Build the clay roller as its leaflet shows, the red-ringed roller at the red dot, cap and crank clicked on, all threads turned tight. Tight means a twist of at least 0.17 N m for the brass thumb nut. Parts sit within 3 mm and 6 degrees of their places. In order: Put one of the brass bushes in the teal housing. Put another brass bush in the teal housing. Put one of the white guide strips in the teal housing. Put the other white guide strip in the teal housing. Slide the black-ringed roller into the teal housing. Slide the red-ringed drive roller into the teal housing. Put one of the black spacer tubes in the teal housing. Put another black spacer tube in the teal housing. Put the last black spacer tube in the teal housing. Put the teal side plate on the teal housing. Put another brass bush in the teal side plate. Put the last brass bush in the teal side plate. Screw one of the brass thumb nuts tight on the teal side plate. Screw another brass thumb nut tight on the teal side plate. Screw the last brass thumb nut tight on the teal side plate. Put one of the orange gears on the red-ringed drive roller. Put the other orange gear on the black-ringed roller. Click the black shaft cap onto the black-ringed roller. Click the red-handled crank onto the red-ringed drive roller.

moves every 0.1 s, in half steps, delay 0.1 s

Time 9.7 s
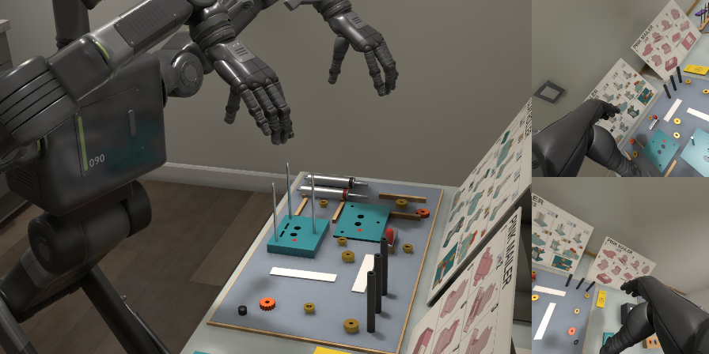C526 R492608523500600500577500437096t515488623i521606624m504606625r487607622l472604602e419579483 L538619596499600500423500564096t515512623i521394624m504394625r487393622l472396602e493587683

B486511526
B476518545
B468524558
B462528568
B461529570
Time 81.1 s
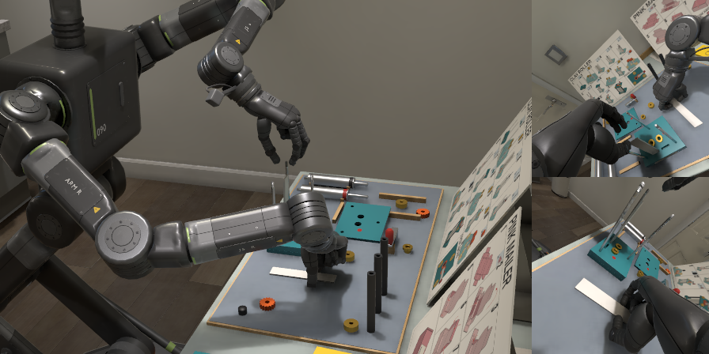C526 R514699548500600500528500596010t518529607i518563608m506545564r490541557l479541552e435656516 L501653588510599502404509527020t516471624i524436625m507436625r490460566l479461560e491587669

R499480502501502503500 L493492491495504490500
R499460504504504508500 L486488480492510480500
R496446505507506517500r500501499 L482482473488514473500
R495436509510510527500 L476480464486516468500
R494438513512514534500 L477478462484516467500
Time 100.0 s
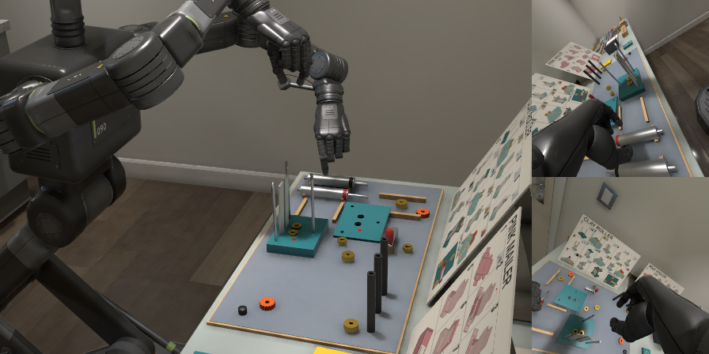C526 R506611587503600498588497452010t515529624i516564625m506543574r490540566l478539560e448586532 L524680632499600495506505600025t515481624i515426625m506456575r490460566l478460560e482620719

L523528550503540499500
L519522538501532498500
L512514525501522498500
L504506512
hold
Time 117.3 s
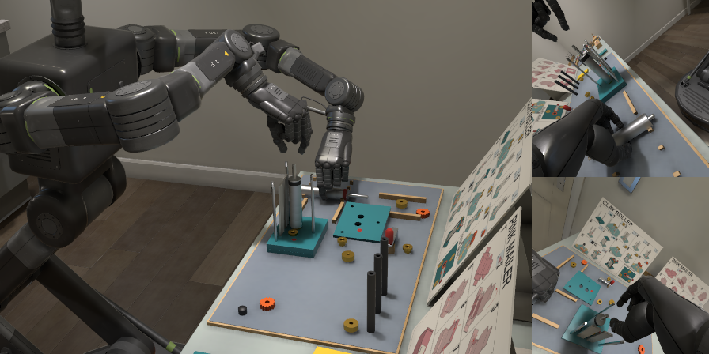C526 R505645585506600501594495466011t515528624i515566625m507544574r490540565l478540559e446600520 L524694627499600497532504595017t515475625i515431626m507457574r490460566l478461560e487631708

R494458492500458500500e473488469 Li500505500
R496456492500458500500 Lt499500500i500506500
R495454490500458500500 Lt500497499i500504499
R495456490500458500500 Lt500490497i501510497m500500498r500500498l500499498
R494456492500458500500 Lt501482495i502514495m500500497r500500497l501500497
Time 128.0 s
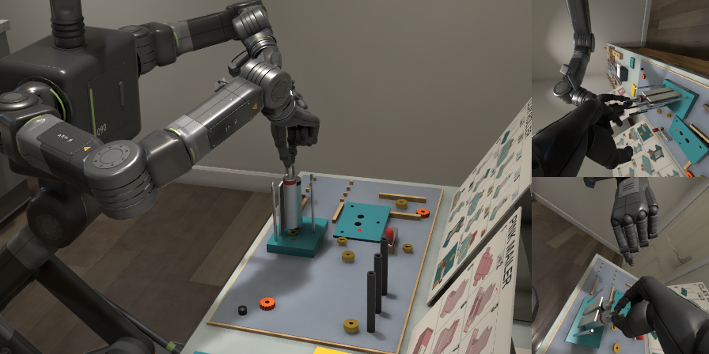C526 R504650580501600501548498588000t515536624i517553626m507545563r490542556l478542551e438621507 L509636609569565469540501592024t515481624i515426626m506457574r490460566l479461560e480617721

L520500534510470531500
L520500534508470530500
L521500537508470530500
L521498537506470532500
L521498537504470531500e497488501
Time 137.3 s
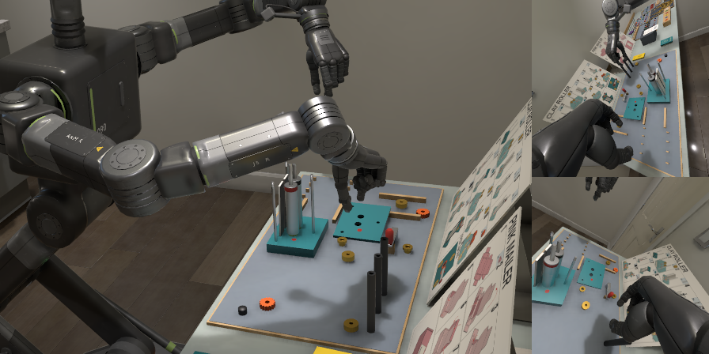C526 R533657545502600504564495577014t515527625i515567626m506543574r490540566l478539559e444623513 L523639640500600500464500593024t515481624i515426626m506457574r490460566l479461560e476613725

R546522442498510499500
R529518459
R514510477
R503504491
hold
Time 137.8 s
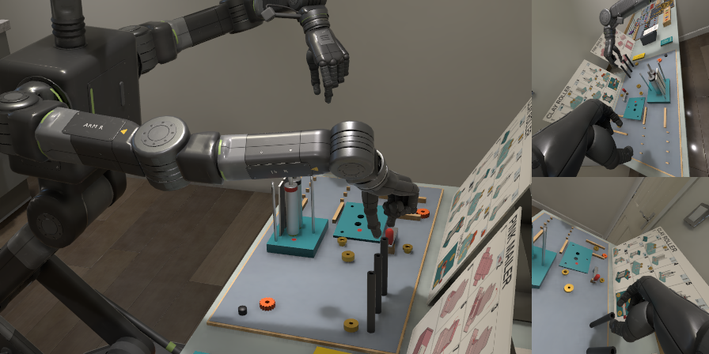C526 R544662533502600504569496573014t515527625i515567626m506543574r490540566l478539559e454620528 L524639640500600500464500593024t515481624i515426626m506457574r490460566l479461560e476613725

hold
R496498499498502499500
hold
hold
hold
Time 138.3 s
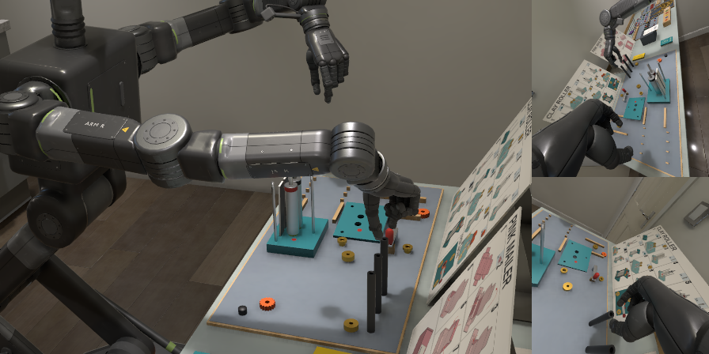C526 R544663532502600503569497572014t515527625i515567626m506543574r490540566l478539559e454620528 L523639640500600500464500593024t515481624i515426626m506457574r490460566l479461560e476613725

hold
hold
hold
R496498501
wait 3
R494510500
R494522500501498498500
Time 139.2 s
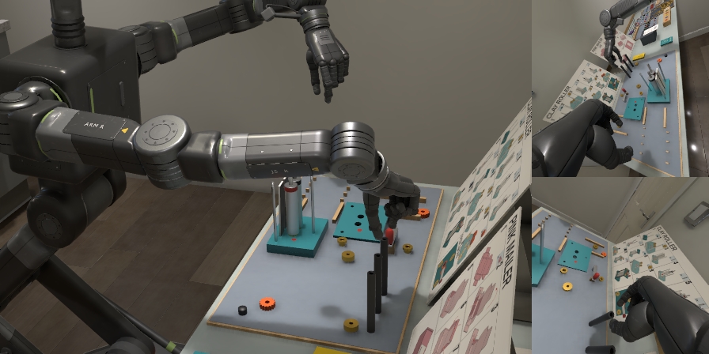C526 R544663532502600503569497572014t515527625i515567626m506543574r490540566l478539559e454620528 L523639640500600500464500593024t515481624i515426626m506457574r490460566l479461560e476613725

R494532500
R496528501t500504500i500496500
R496520501t500506500i500494500
R496510501t500506500i500493500
R496502499t500506500i500493500
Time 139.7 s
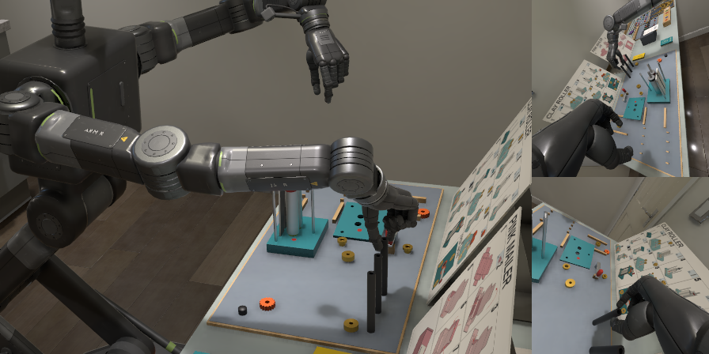C526 R544669533503600503568496573008t515531625i515563626m506543574r490540566l478539559e453624527 L524639640500600500464500593024t515481624i515426626m506457574r490460566l479461560e476613725

Rt500505500i501493500
hold
Rt501505498i501494498r500500499
Rt501510496i501490496m500500497r500500497l501501498
Rt502512496i502489496
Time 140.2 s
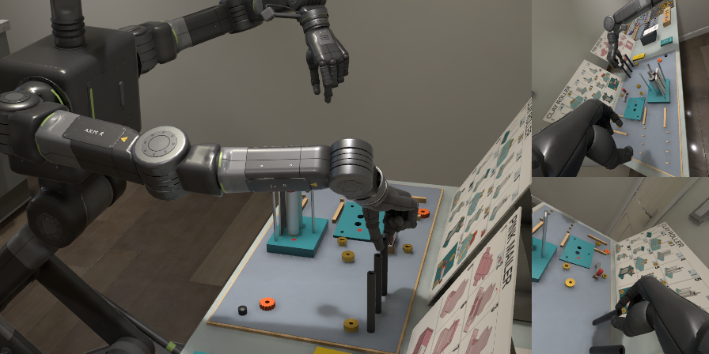C526 R544669532503600503568496573003t515533625i516558626m506543574r490540566l478539559e453624527 L523639640500600500464500593024t515481624i515426626m506457574r490460566l479461560e476613725

Rt501513496i502489496m500500497r500500497l501501497
Rm500500497r500500497
Rt501512497m500500497l500500498
R496494501m500500497r500500497l500500498
R496490501
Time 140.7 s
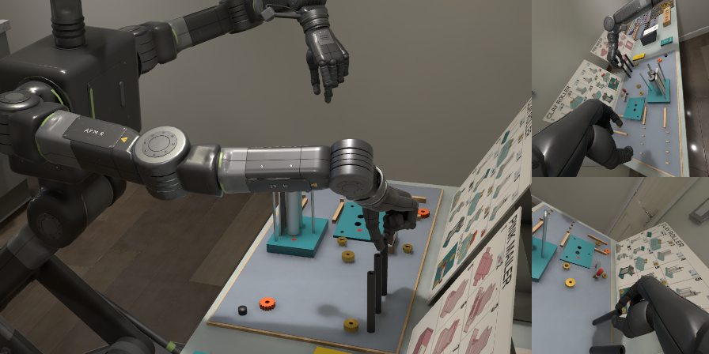C526 R544670532503600503568496573002t514534624i516558626m506544569r490540562l479540556e453624527 L523639640500600500464500593024t515481624i515426626m506457574r490460566l479461560e476613725

R495478502t503512496m500500497r500500497l500500498
R494462506
R488444517m500500497r500501498l500501498e486476474
R477430530
R466424550m500501497r499501498l500501498
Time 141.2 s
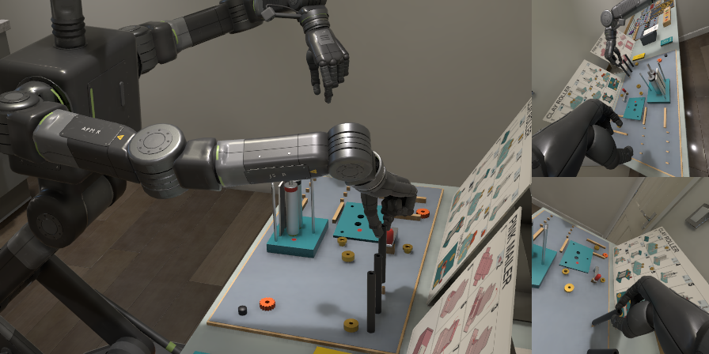C526 R543662535503600503568496573002t515534624i516558626m506544565r491540558l479541553e451622524 L524639640500600500464500593024t515481624i515426626m506457574r490460566l479461560e476613725

R456424565
R450430576
R447430581r500502499
R447432585
R446430587
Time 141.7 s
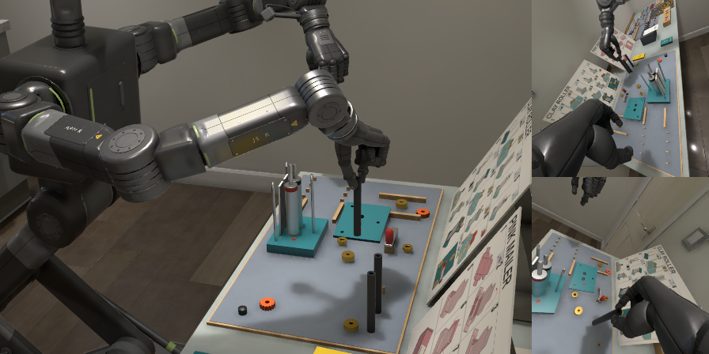C526 R532645551503600502569496573002t515534624i516558626m506545563r490542556l478541551e444617513 L523639640500600500464500593024t515481624i515426626m506457574r490460566l479461560e476613725

R446432587e495464496
R447432585502498501500e497460501
R448438582
R450450576
R456466565
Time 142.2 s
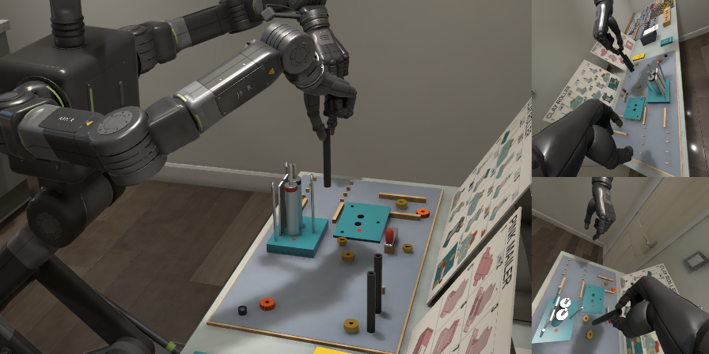C526 R520630571503600503568496573002t515534624i516558626m506545563r490543556l478541551e442609511 L523639640500600500464500593024t515481624i515426626m506457574r490460566l479461560e476613725

R466482550
R478494533
R488504517
R494506506
hold
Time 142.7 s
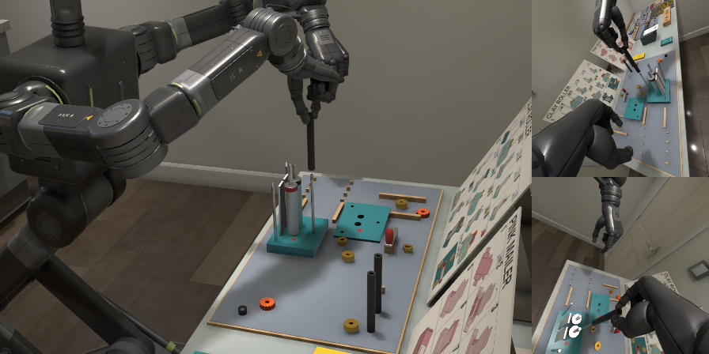C526 R514628580503600503568496573002t515534624i516558626m506545563r490543556l478541551e442607512 L523639640500600500464500593024t515481624i515426626m506457574r490460566l479461560e476613725

hold
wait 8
R496500499
R497502497
R497504497
R499506497
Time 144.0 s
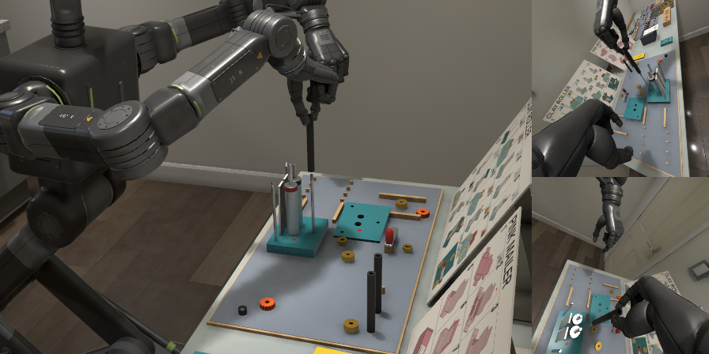C526 R514629580503600503568496573002t515534624i516558626m506545563r490543556l478541551e442607512 L523639640500600500464500593024t515481624i515426626m506457574r490460566l479461560e476613725

R499508497
R497508497
R496506499
R496504499
hold
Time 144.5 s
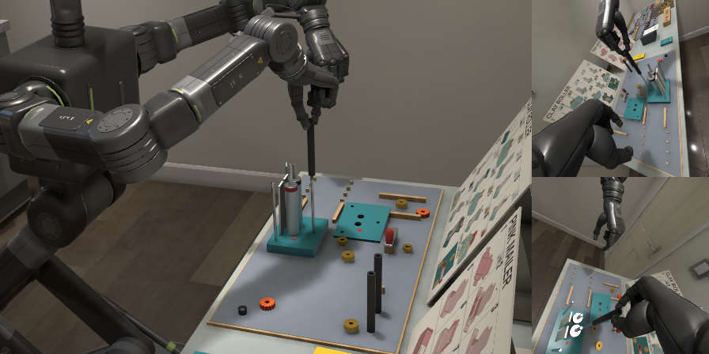C526 R515631580503600503568496573002t515534624i516558626m506545563r490543556l478541551e442608512 L524639640500600500464500593024t515481624i515426626m506457574r490460566l479461560e476613725

hold
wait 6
R499498497
hold
hold
hold
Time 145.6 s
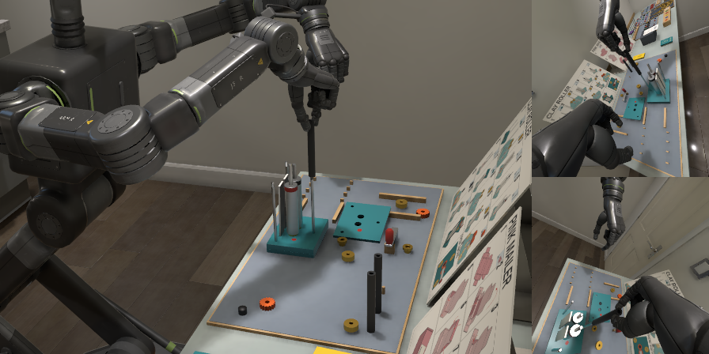C526 R515631580503600503568496573002t515534624i516558626m506545563r490543556l478541551e442609512 L523639640500600500464500593024t515481624i515426626m506457574r490460566l479461560e476613725

R496502501
R494510500
R494524500
R494540498
R496562499499500497500e493528489
R496582499e493536489
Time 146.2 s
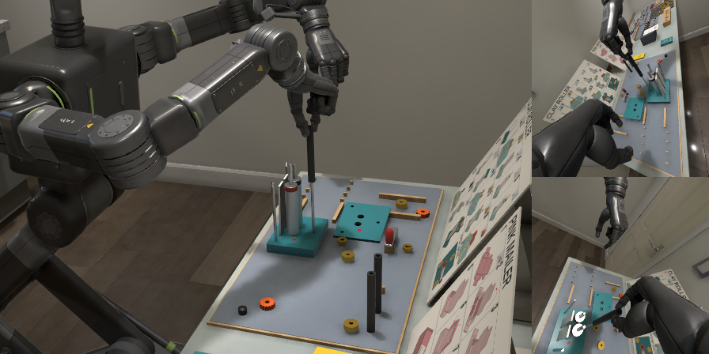C526 R514634580503600503568496573002t515534624i516558626m506545563r490543556l478541551e442611511 L523639640500600500464500593024t515481624i515426626m506457574r490460566l479461560e476613725

R496592499e491542489
R496594499
R499588497
R498578499
R498554499
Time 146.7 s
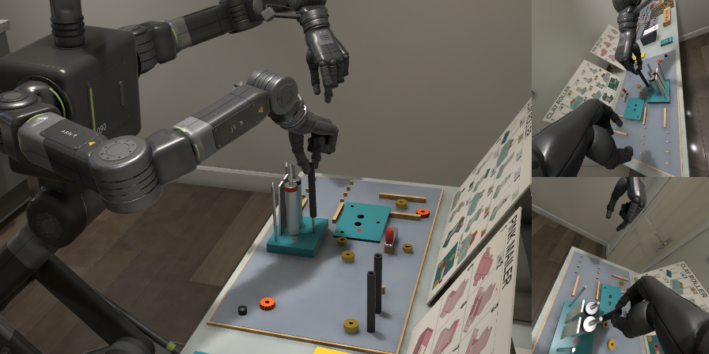C526 R514656580504600503568496573002t515534624i516558626m506545563r490543556l478541551e440621508 L523639640500600500464500593024t515481624i515426626m506457574r490460566l479461560e476613725

R496530499
hold
hold
hold
Rt502508498i501491497
R498496499t501503499i501497499
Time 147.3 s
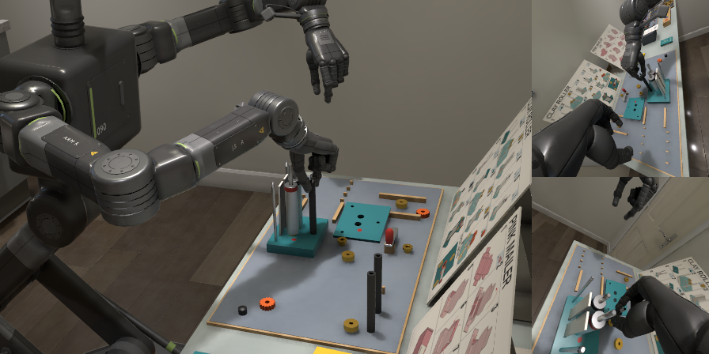C526 R514664580504600503568495573002t515535624i516558626m506545563r490543556l478541551e439625508 L523639640500600500464500593024t515481624i515426626m506457574r490460566l479461560e476613725

Rt500499500i500501500
Rt500499500i500501500
Rt500498500i500502500
Rt500498500i500502500
Rt500495500i499506500m500500502r500499501l500499501
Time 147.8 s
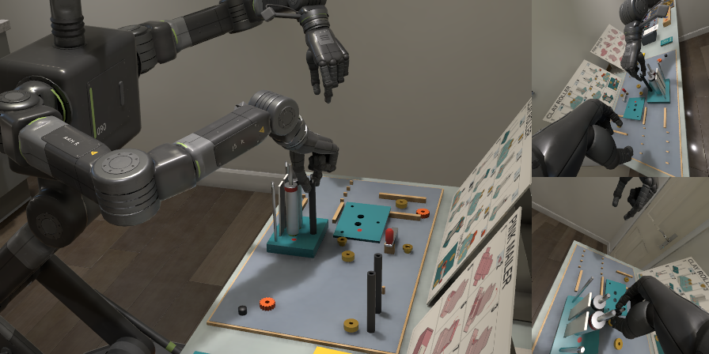C526 R514664580504600503568495573005t515532625i516560626m506545563r490543556l478541551e439625508 L523639640500600500464500593024t515481624i515426626m506457574r490460566l479461560e476613725

Rt500496500r500497503l501498503
Rm500499507r500498506l500498505
Ri500501500m500499504l500499503
R496494499t500499500i500501499m500499507r500500503l500500502
R496488499m500500505r500500502l501500502
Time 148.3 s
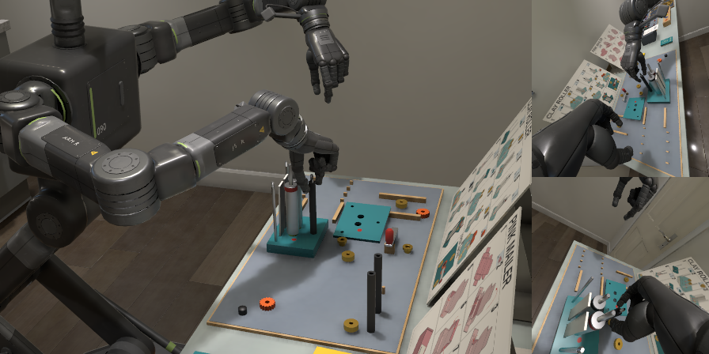C526 R514664580504600503568495573012t515528624i515566626m506544568r490540561l478539555e439625508 L523639640500600500464500593024t515481624i515426626m506457574r490460566l479461560e476613725

R497470497t500499500m500500505r500500502
R501450492500502500500r500500502
R508444477500510500500r500500502l500500502
R516458455500520500500r500500502e493470491
R524478430500528500500r500500502l500500502
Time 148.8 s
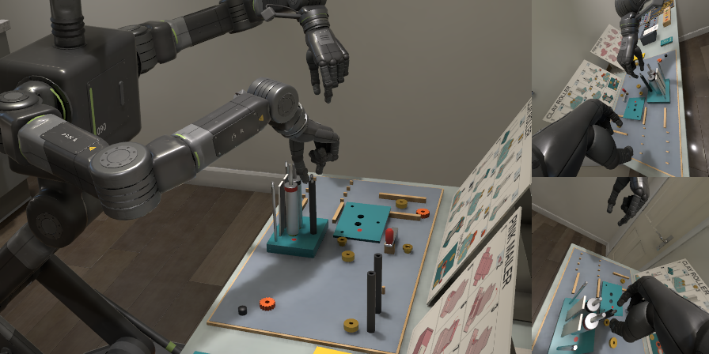C526 R515657579504600503569495572013t515527624i515567625m507543574r490540564l479539558e439622508 L523639640500600500464500593024t515481624i515426626m506457574r490460566l479461560e476613725

R530496413502534501500
R533508406501538503500
R535512404499540502500
R535512404500540500500
R535512406500540500500
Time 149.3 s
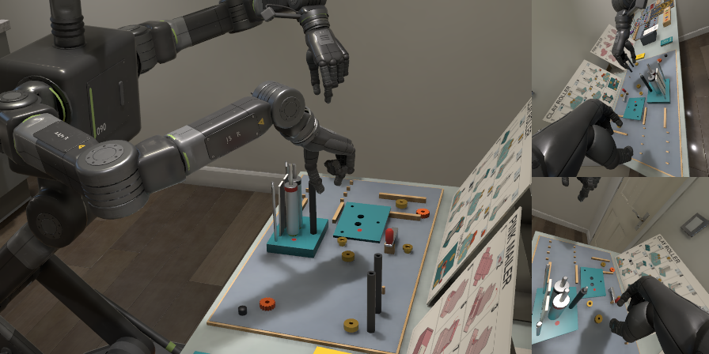C526 R522656560503600502586496551013t515527624i515567625m507543574r490540566l479539559e435619504 L523639640500600500464500593024t515481624i515426626m506457574r490460566l479461560e476613725

R535512404500538500500e492496493
R535510404498538499500
R535510404498540499500
R534510408500540500500
R533512410500538500500
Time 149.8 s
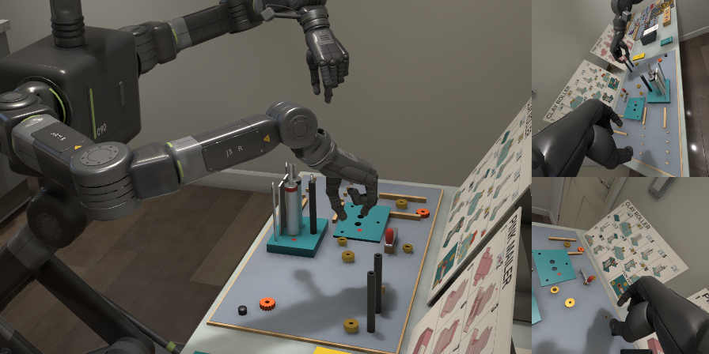C526 R532659537503600501598497521013t515527624i515567625m507543574r490540566l479539559e434619503 L523639640500600500464500593024t515481624i515426626m506457574r490460566l479461560e476613725

R531514418500534500500
R525512433498528499500
R516510455498518499500
R507506479499510497500
hold
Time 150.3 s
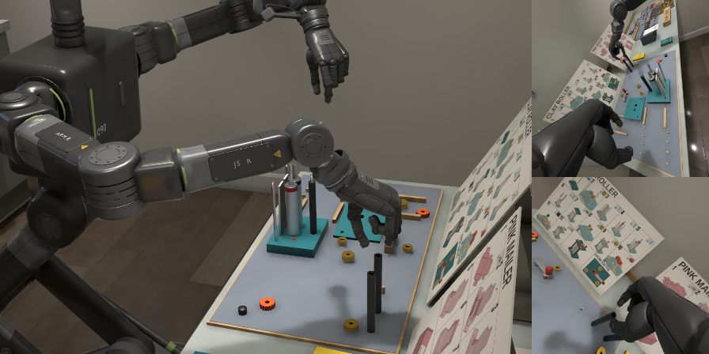C526 R539662520503600500600497496013t515527624i515567625m507543574r490540566l479539559e436620505 L524639640500600500464500593024t515481624i515426626m506457574r490460566l479461560e476613725

hold
R496498499
hold
hold
hold
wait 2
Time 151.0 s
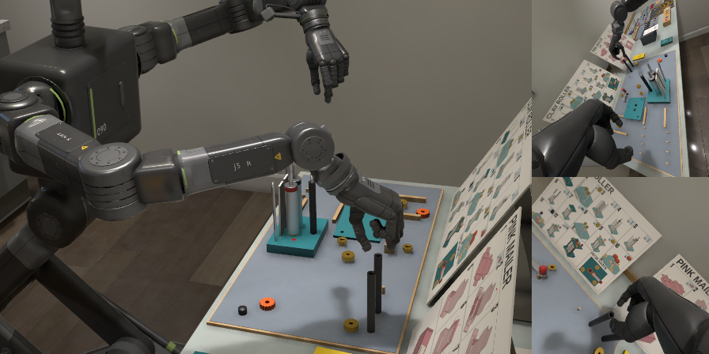C526 R539663519504600500600496494013t515527624i515567625m507543574r490540566l479539559e436620505 L523639640500600500464500593024t515481624i515426626m506457574r490460566l479461560e476613725

hold
R497498501
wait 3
R499510502
R499522502499500502500
R497532501
R498530499t500503500i500498500
R496520499t500505500i500496500
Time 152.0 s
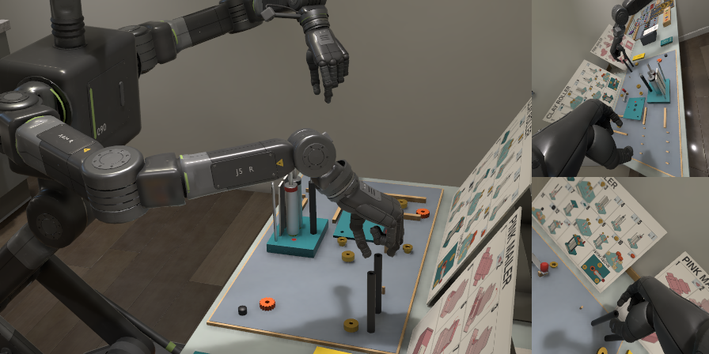C526 R540666520503600500600497494013t515527624i515567625m507543574r490540566l479539559e437622505 L523639640500600500464500593024t515481624i515426626m506457574r490460566l479461560e476613725

R496510499t500505500
Rt500505500i500496500
R497500501t500504500i500496500
Rt500504500i500496500
Rt500504500i500496500
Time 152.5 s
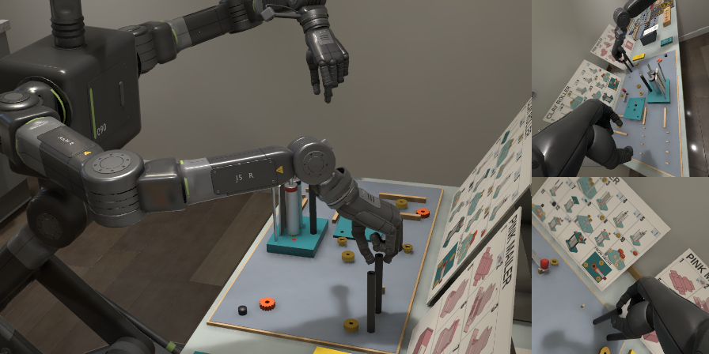C526 R539670520503600500600497494004t515534625i515562625m507544574r490540566l479539559e436624505 L523639640500600500464500593024t515481624i515426626m506457574r490460566l479461560e476613725

Rt500501499i500499499
Rt501505498i501495498m500500499r500500499l500500499
Rt501510497i502491497m500500497r500500497l501500497
Rt501510497
Rm500500497r500500497
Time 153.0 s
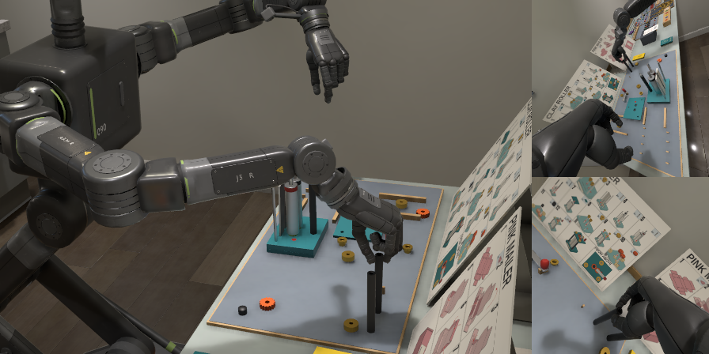C526 R539670520503600500600497494001t515536624i516560625m507544572r490540564l479539558e437624505 L523639640500600500464500593024t515481624i515426626m506457574r490460566l479461560e476613725

R498494499m500500497r500500497l501500498
R498490499m500500497l501500498e502490501
R496478501m500500497r500500497l500500498e500484500
R492462506m500500497r500500497l500500498
R483446518
